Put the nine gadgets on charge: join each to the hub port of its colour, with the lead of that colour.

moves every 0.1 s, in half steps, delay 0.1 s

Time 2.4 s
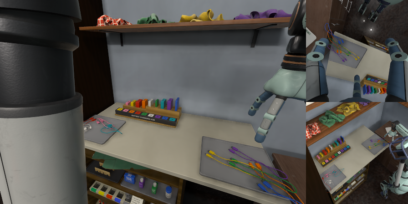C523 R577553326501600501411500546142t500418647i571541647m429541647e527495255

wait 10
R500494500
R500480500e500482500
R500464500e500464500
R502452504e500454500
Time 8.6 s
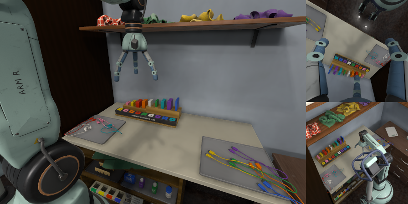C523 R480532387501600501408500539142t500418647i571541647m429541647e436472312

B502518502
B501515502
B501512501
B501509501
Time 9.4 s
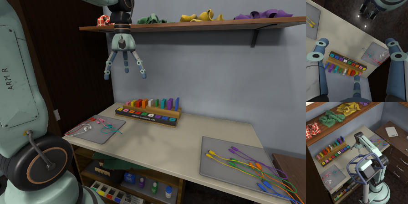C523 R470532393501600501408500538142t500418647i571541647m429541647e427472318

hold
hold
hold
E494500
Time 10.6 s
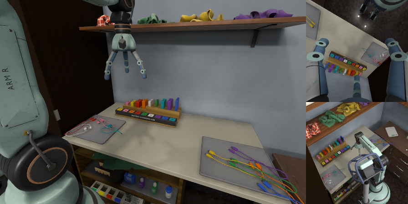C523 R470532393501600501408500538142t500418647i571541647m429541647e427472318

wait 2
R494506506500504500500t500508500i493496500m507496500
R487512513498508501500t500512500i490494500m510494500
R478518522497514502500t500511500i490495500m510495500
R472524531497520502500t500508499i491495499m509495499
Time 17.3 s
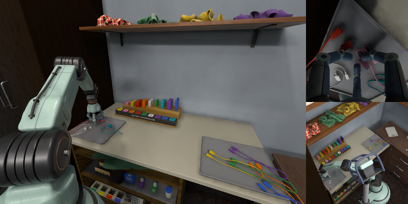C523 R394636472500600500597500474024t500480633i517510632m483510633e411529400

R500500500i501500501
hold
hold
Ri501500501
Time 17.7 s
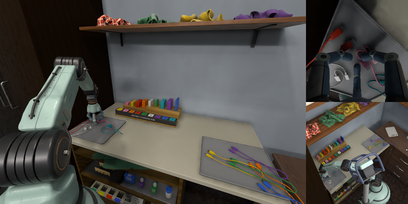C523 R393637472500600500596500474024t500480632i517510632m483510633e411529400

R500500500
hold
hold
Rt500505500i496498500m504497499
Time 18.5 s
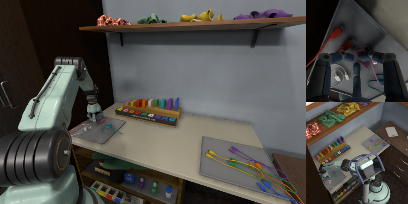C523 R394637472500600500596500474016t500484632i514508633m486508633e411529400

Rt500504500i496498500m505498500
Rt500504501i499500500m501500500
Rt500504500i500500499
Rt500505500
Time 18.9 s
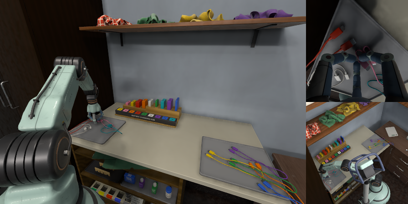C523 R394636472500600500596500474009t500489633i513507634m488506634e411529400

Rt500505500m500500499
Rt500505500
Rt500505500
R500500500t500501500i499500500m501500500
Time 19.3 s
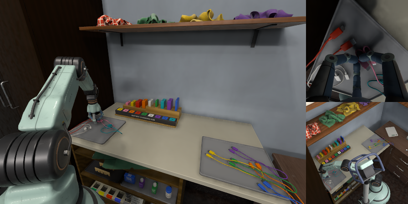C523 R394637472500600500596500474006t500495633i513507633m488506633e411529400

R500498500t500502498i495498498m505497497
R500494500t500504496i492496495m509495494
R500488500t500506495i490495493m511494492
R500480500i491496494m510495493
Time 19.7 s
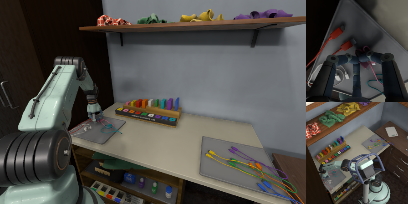C523 R394636472500600500596500474002t500498632i511506632m489505632e411529400

R500472500i492496495m509496494
R500464500m509496494
R500462500
R500464500i493496496
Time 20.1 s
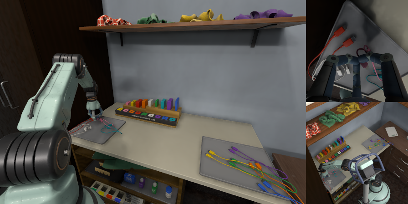C523 R394630472500600500596500474000t500498631i510505631m490505632e411525398

R500472500t500501500i498499500m503499499
R500482500t500499500i499500500m502500499
R499490503
Rt500501499i498499499
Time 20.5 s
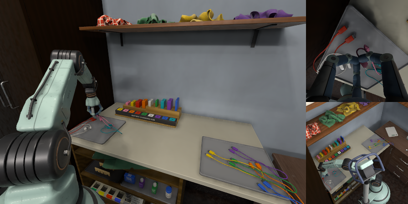C523 R394624472500600500596500474001t500498632i511506632m490505633e411522397

hold
hold
hold
Rm503499498
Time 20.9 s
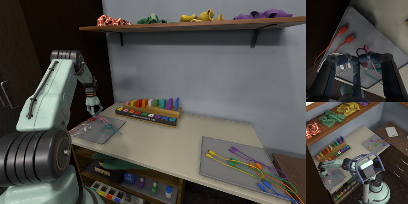C523 R393624472500600500596500474002t500497632i511506632m490505633e411522397

R503500498500504500500
R510502497501512502500
R516504495503524501500
R525506492505536501500
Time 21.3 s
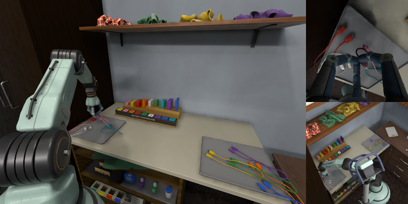C523 R394624472500600500595500470002t500497632i511506632m490505633e412522396

R527512491504540502500
R523520491503534501500
R517530494500524500500
R508534498497512499500
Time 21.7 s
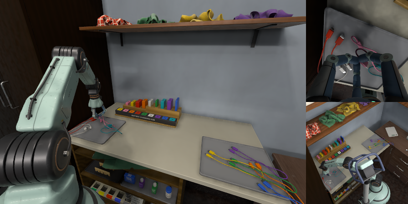C523 R400627470499600503584503446002t500497632i511506632m490505633e415519395

R502532499496504498500
R500524500496502498500
R500514500497500499500
R500504500498500501500
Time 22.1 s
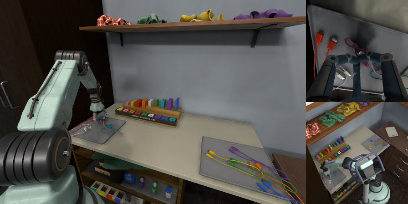C523 R401633470500600501580500441002t500497632i511506632m490505633e415523398

hold
hold
hold
R500502500t500500499
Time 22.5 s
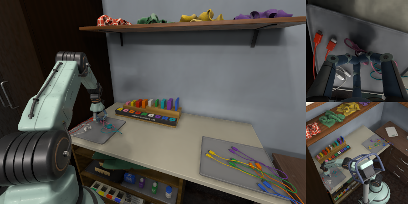C523 R401634470500600500580500441001t500497632i511505632m490505632e415524398

R500504500t500502499i497499498m504499498
R500508500t500505497i494497496m507496495
R500508500t500507496i492496494m509495493
R500508500t500505497i493496496m508495495
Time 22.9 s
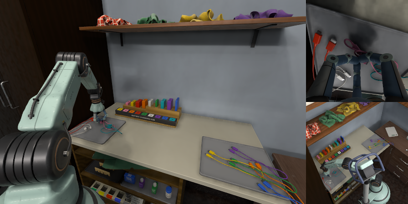C523 R401635470500600500580500441000t500498631i510506631m491505632e415525398

R500510500
R500510500i493495495m508495494
R500498500t500506496i493496495m509495494
hold
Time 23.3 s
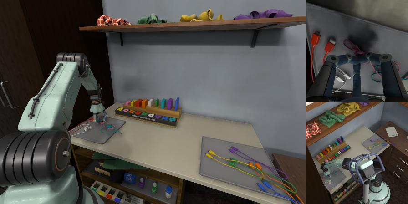C523 R401636470500600500580500441000t500498631i509505630m491505632e415525399

hold
hold
hold
hold
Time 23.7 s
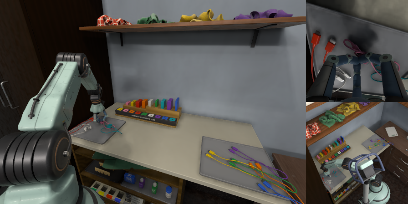C523 R401635470500600500580500441000t500498631i509506631m491505632e415525399

hold
Rt500502497i495497496m506496495
Rt500493500i502500499m499500498
Rt500484502i507503501m493504500
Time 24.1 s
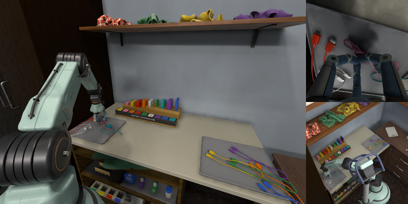C523 R401635470500600500580500441000t500498631i509506631m491505632e415525399

Rt500484502i508504502m492505501
Ri507504503
Rt500495500i506503502
Ri504503502
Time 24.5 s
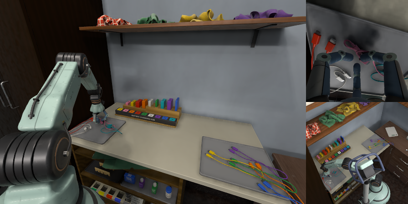C523 R401635470500600500580500441021t500481633i516509632m484509632e415525399

Ri503502501
R501498502i502502501
R501494502
R500484500i499500500
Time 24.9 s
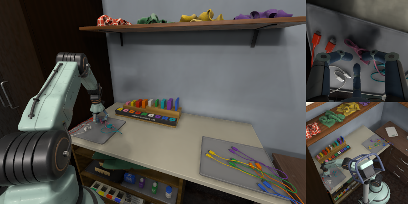C523 R401635470500600500580500441025t500480633i519511633m483510633e415525399

R500472500i498499500
R500476500
R500490500
R500498500
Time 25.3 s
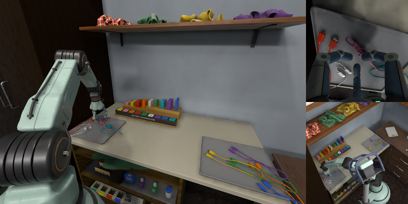C523 R401630470500600500580500441024t500480633i517510633m483510633e415522397

hold
hold
R500490496
R499480491
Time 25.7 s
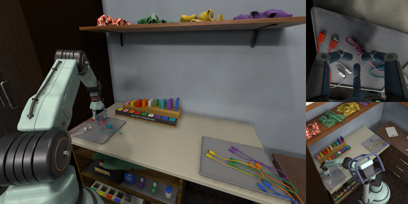C523 R401630470500600500580500441024t500480633i517510633m483510633e415522397

R501468486
R502462485
R501464486
R501476490
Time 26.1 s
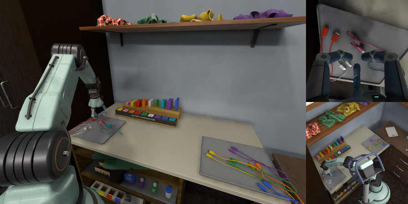C523 R401623467500600500580501441024t500480633i517510633m483510633e416517394

R501488495
hold
hold
hold
R499504505499486498500
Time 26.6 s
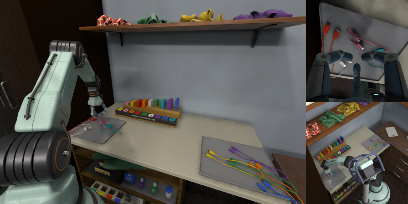C523 R401621466500600500580500441024t500480633i517510633m483510633e416514392

R498508513499470498500
R499512517500452500500
R500514523501438502500
R499518526500434500500
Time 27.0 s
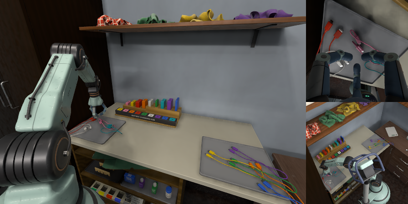C523 R401622468501600500591499459024t500480633i517510633m483510633e415517394

R498518527500432500500
R497518525500430500500
R498516524501432502500
R499516526501432502500
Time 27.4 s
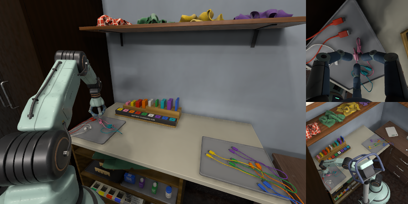C523 R401626474501600500600499509024t500480633i517510633m483510633e415524398

R498518524501436502500
R500522519500450500500
R500524512500466500500
R500528507500482500500
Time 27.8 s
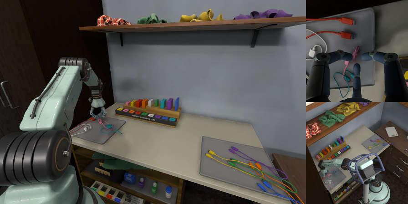C523 R400630479500600500585500552024t500480633i517510633m483510633e414531401

R499526503
R500520500
R500512500
R500506500
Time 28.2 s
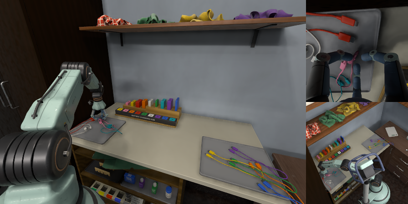C523 R400635480500600500581500559024t500480633i517510633m483510633e414535403

hold
hold
R500502500
R500504500
R500506500
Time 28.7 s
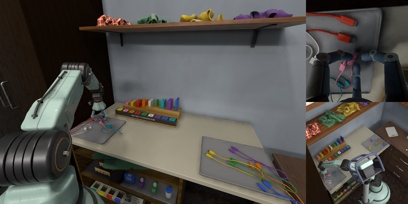C523 R400636480500600500581500559024t500480633i517510633m483510633e414535403

R500508500
R500508500
R500506500
R500506500
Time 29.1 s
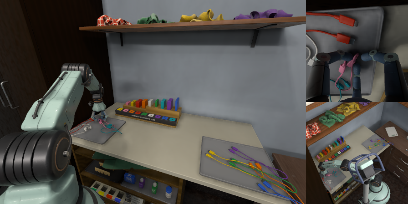C523 R400638480500600500581500559024t500480633i517510633m483510633e414536403

R500506500
R500506500
R500508500
R500500500
hold
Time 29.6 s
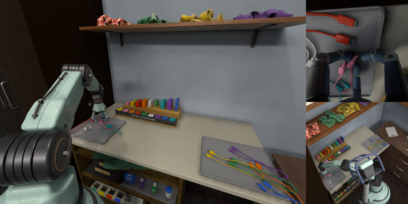C523 R400639480500600500581500559024t500480632i517510632m483510632e414537403

hold
Ri501500500
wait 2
Rt500505500i496497500m504498500
hold
Rt500505500m504498500
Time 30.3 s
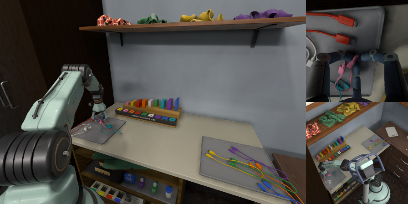C523 R400638480500600500581500559020t500482633i516509633m485509633e414537403

Rt500504500i496498500m504498500
Rt500504500i496498500m504497500
Rt500499500i496498500m499500500
Ri495497500
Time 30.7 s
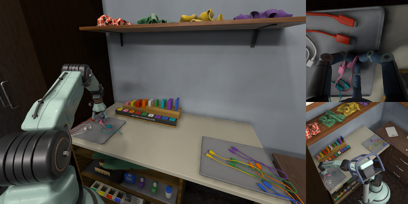C523 R400638480500600500581500559012t500486633i512507633m487508633e414537403

Rm499500499
Ri495497500
Ri495497500
Ri495497500
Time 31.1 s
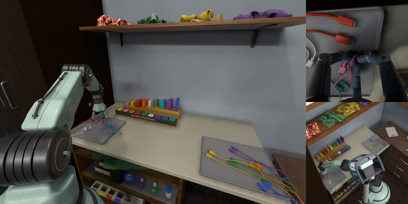C523 R400638480500600500581500559010t500484633i507504633m486508633e414537403

Ri495497500
Ri495497500
Rt500504498i497498497m504498498
R501502497t500505497i495497495m506497497
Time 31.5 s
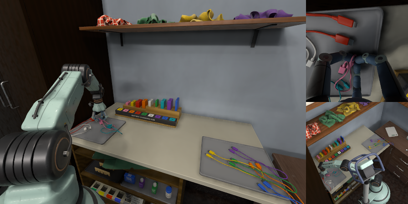C523 R400638480500600500581500559007t500484633i502501634m487508632e414537403

Rt500505498i496498496
R500498500t500504498i496497496
R500496500
R500490500t500504498m503498498
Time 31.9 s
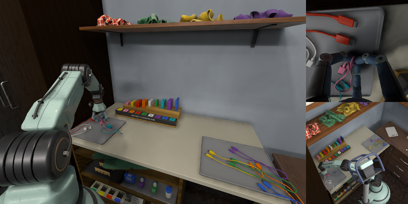C523 R400638479500600500581500559003t500486632i502502632m490507631e414537403

R500484500t500505498i495496496m504497498
R500478500i494496495m504497497
R500470500t500505497
R498464501m505497497
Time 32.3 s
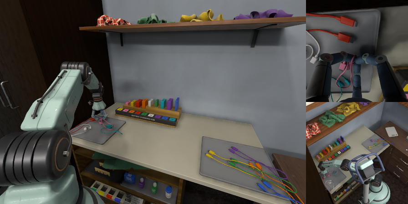C523 R400634479500600500581500559003t500487632i502502633m490506631e414535403

R498462501t500505497
R500468500
R500474500
R501484502
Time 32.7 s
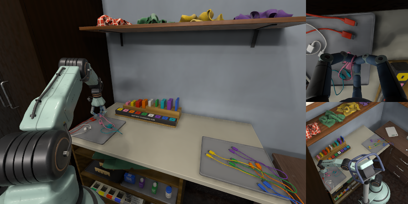C523 R400627479500600500581500559003t500487632i502502633m490506631e414530401

R500494500
hold
hold
hold
R503496501502500503500
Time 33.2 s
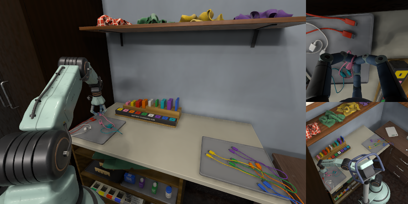C523 R400625479500600500581500559003t500487632i502502633m490506631e414529401

R504492502505500509500
R508484505509502515500
R512480504513506522500
R517476509518510526500
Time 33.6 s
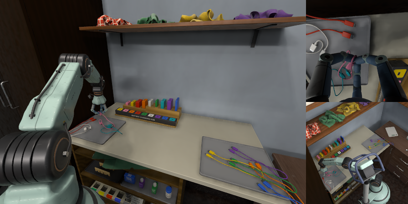C523 R401623480492600505581504558003t500487632i502502633m490506631e417526399

R523474514524512528500
R529472520533518527500
R536468525540524523500i493495494
R541466533542530512500i494495495
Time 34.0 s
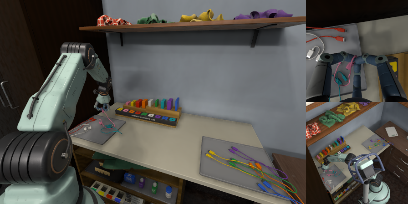C523 R406617485474593528586509550003t500487632i502502632m490506631e425516394

R543466540543534502500
R547468546543538493500i493495494
R548470553541540487500t500506496m506496496
R544470557542538484500t500507496i492494493
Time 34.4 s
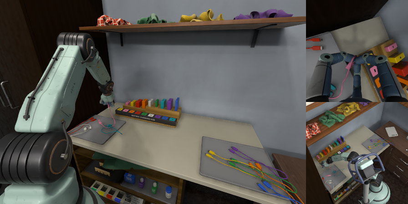C523 R417609495486578561596496527003t500487632i502502632m490506631e428508388

R541470557538536482500i491494492m507495495
R541472557534538479500
R540472558533540478500i491494493m506496496
R534474556530538480500t500504498i495496496m503498499
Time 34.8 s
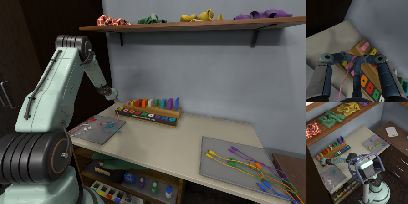C523 R427602507516558580598480495002t500487632i502502632m491506631e425510390

R527476549525532483500m502498499
R522480540519528486500
R515484533514524489500i495496496m503498498
R510490524511520491500
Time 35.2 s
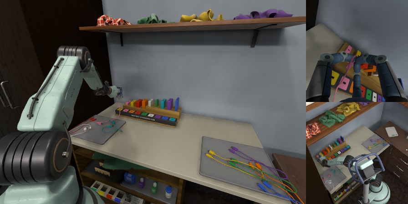C523 R435597517541542581591472469003t500487633i502502633m490506632e420519396

R508494516508514493500
R502496508
hold
hold
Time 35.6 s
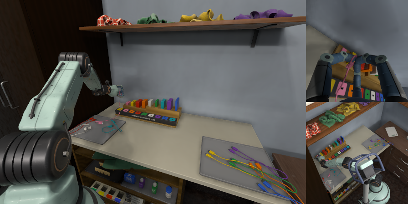C523 R436595519549537579587470460003t500487633i502502633m490506632e417525399

hold
hold
hold
hold
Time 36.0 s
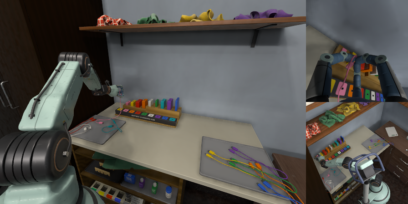C523 R436596519549537579587470460003t500487633i502502633m490506632e417525399

hold
R506502510503502501500
R512504523505504501500
R520508541510504501500
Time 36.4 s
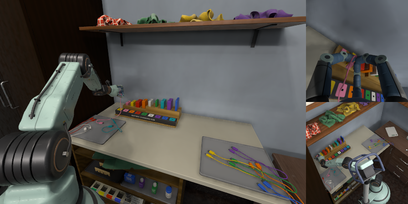C523 R437596521550536579586471459003t500487633i502502633m490506632e417526399

R527512556514504501500
R530514561517506501500
R530512561520506502500
R522508548517504501500
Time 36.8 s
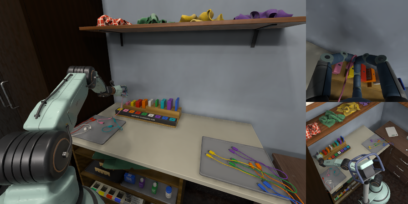C523 R443598533553529580585476452003t500487633i502502633m490506632e419539405

R513506529513502502500
R508502514
hold
R500500500502500499500
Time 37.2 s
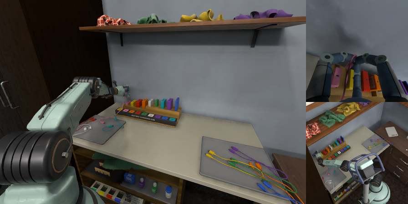C523 R446599538554523581584481449003t500487633i502502633m490506632e419552408

hold
hold
hold
R500506500500496500500
